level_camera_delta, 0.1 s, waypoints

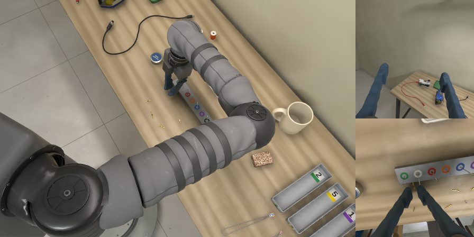R -35 857 481, -19 97 -12, 53 0 -85, 12. L -681 415 732, 45 7 89, 89 5 -45, 124. Camera 1685, -1 92 39, 100 1 0

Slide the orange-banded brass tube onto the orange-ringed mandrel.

R502508502499500502500 L500500500
